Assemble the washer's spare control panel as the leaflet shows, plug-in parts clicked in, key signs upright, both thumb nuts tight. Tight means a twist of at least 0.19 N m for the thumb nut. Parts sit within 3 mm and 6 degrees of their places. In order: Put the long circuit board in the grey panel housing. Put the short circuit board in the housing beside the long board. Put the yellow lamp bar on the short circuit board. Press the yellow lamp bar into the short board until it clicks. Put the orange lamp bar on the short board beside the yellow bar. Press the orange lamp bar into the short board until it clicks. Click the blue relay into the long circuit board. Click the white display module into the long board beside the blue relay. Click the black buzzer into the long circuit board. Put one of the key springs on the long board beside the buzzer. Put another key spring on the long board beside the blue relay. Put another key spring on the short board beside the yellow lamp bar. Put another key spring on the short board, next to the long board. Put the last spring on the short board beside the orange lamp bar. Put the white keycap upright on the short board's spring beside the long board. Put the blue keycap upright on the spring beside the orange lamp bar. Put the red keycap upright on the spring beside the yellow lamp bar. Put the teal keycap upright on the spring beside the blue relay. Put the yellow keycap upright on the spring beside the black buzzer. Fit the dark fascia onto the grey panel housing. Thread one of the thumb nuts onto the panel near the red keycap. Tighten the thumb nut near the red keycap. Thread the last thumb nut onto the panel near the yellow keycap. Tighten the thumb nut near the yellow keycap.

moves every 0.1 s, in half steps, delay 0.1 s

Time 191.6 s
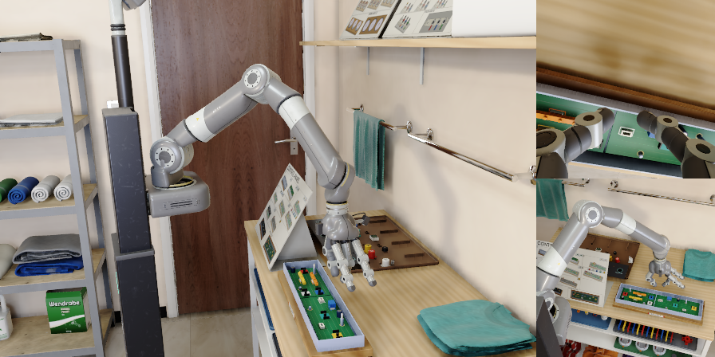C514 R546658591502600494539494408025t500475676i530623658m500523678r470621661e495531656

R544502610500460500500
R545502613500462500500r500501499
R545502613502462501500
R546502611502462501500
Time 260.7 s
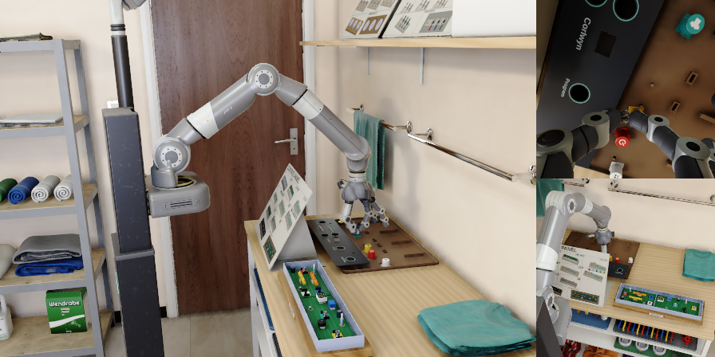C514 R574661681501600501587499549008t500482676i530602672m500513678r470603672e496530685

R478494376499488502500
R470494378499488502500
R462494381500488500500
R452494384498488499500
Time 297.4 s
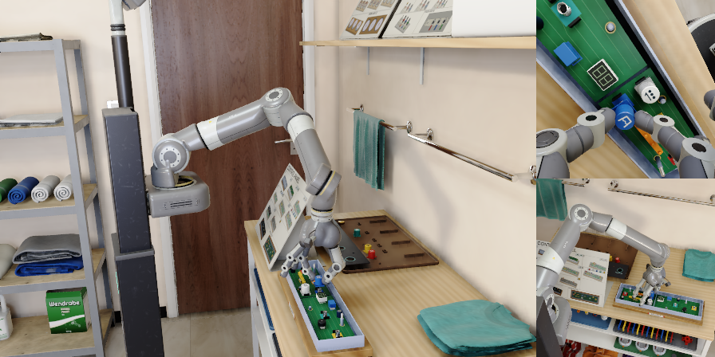C514 R531662593495600506414493551018t500477675i530596676m500519677r470595677e508552675

R499518497511500501500
R500512500
R501506498498500499500
R501502498496500498500
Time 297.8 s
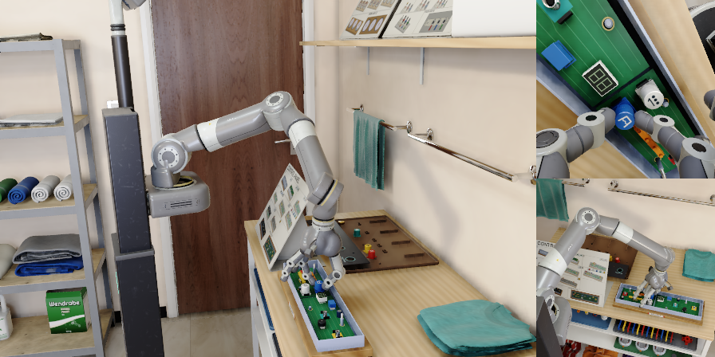C514 R531666593494599514414488550018t500477675i530596676m500519677r470595677e509554668

R499502502492500499500
R498502504486500498500
R499502506486500498500
R499502506489500499500
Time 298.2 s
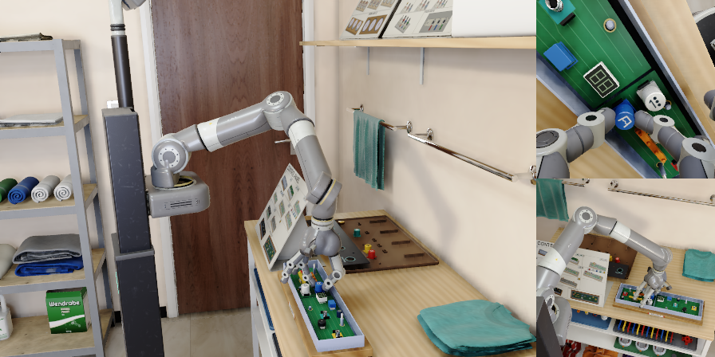C514 R531667593496600507414492551018t500477675i530596676m500519677r470595677e509554672

R499502502494500499500
hold
R500500500
hold
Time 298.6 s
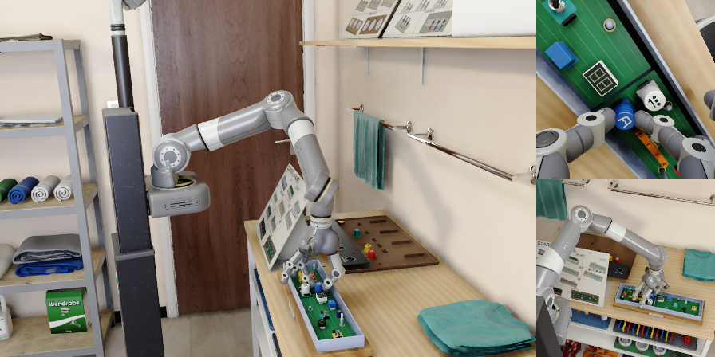C514 R531667593496600502414496551018t500477675i530596676m500519677r470595677e509554677

hold
Rt500506498m500492498
Rt500501500m500499500
Rt500498500m500501500
Rt500497500m500502499
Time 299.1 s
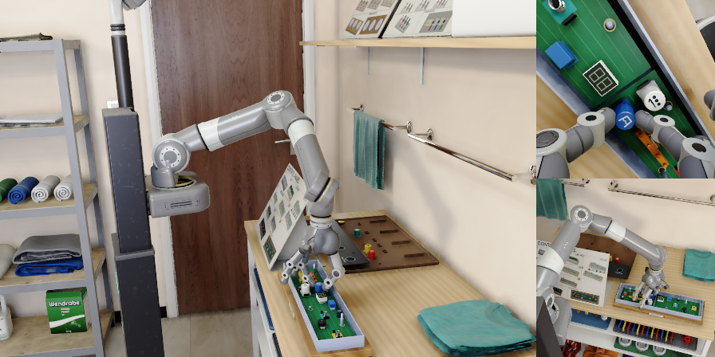C514 R531667593496600502414496551019t500477675i530596676m500520678r470595677e509554677

hold
hold
R500492500i500504498m500501500r500504498
R500478500i500515492m500502501r500516491
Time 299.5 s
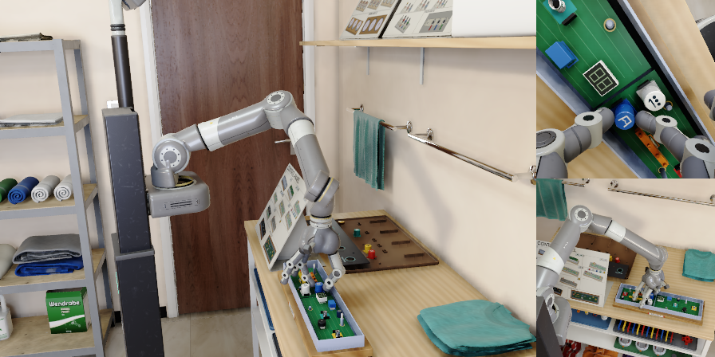C514 R531667593496600502414496551024t500474675i530596676m500521677r470595677e509554677

R506462507500494500500i500520489m500502501r500520488
R514448522500484500500i500518488r500516490
R528456544500470500500i500513490m500501500r500514490
R544480566501454503500i500509492m500501500r500510492
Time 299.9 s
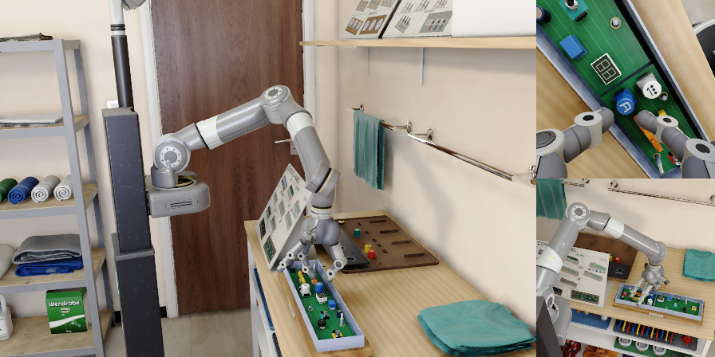C514 R533660595496600502411496546025t500474675i530615665m500523678r470613666e507549679

R555500578501444503500i500506495r500508494
R558506581499440502500
R558504581500440500500r500502498
R558504581500440500500i500501499
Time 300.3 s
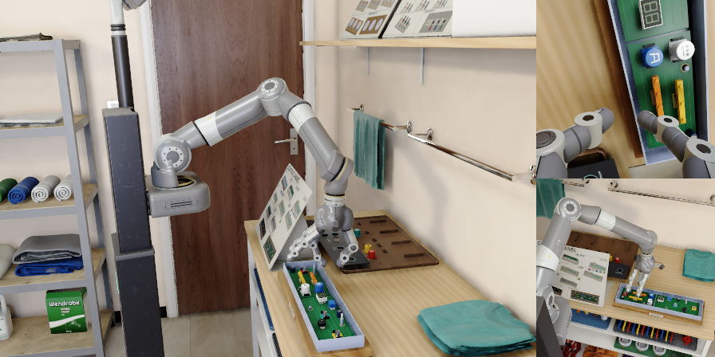C514 R544658611495600500400495507026t500474675i530624657m500524678r470624657e504544689

R557506583500440500500r500501499
R557506583500442500500r500503497
R556506580502442501500r500503497
R556508580500440500500r500504496
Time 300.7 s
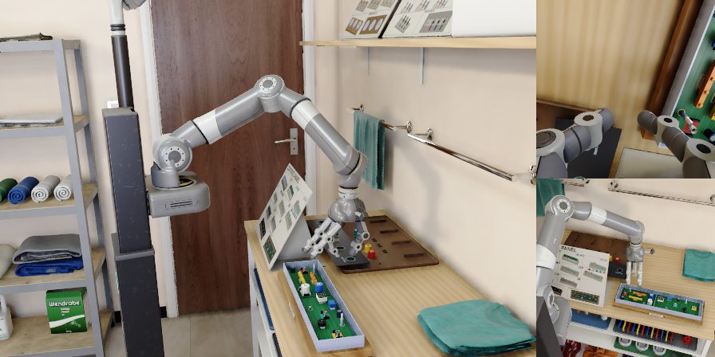C514 R556659630495600497408494461026t500474675i530625657m500524678r470622660e502543696

R556510580500442500500
R555510582500442500500
R555512578500444500500
R552514574500448500500
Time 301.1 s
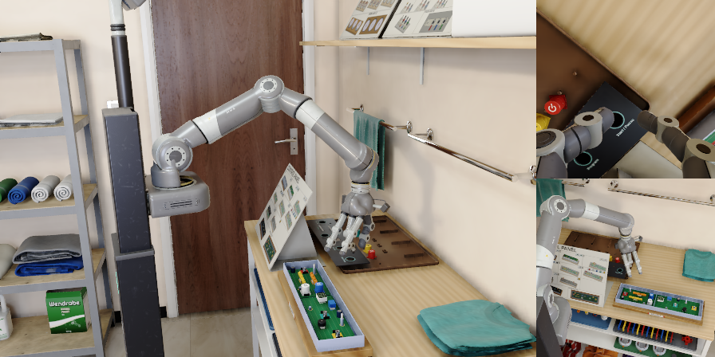C514 R569661648496600495436494424026t500474675i530625657m500524678r470621660e502544701

R546516567500458500500
R538516557501470498500
R529516542501482498500
R520516529
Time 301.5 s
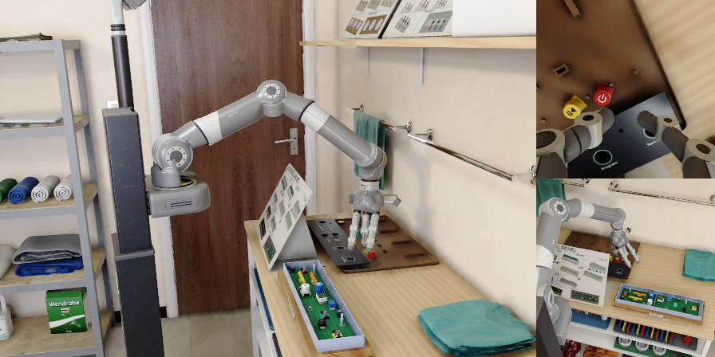C514 R579664663497600494464493407026t500474675i530625657m500524678r470621660e503548704

R513514519
R507508510
R505504504
hold
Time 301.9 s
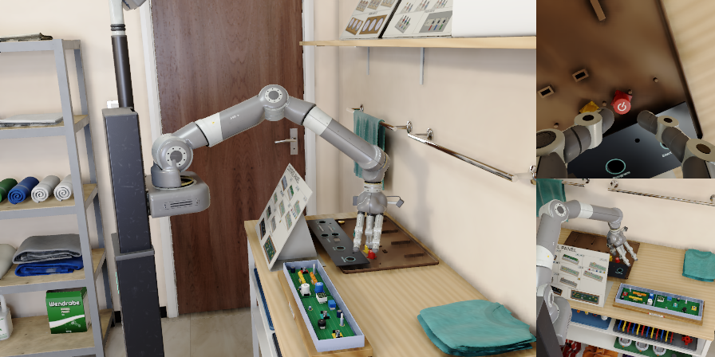C514 R583667667498600494467493406026t500474675i530625657m500524678r470621660e504552705

R501500503
hold
hold
hold
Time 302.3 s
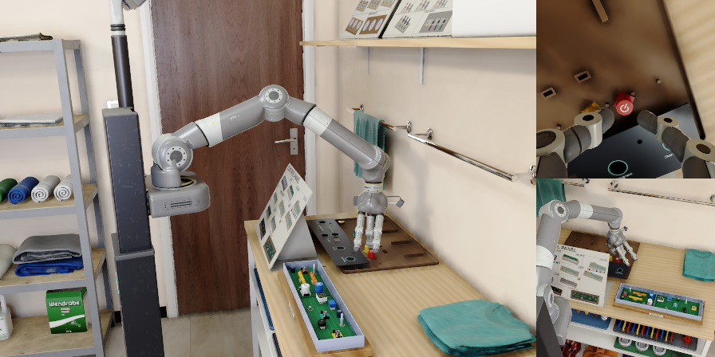C514 R583667668498600494467493406026t500474675i530625657m500524678r470621660e504552706

R498514499t500497500m500502500
R498528499500498500500
R501532498
R501528498
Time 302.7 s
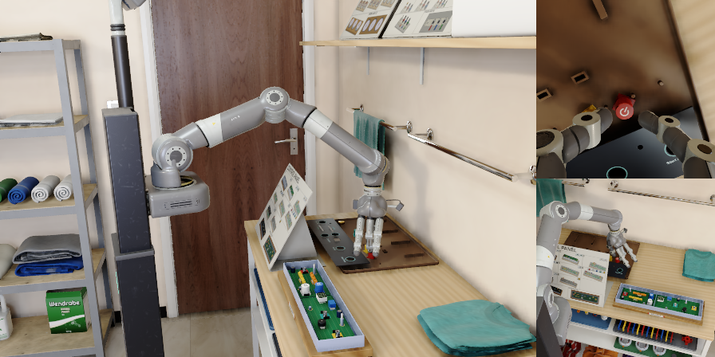C514 R583671668498600494468493406030t500472675i530625657m500525678r470621660e505554705

R500522500
R499512502
hold
R500502500
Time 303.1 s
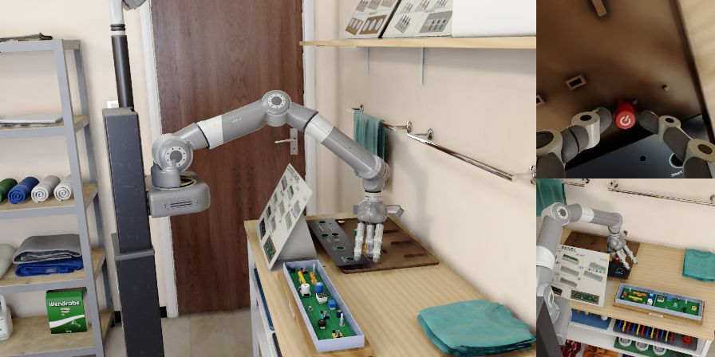C514 R583675668498600494468493406031t500472675i530625657m500526678r470621660e506556705

R500500500
hold
hold
Rt500504500m500495500r500503497
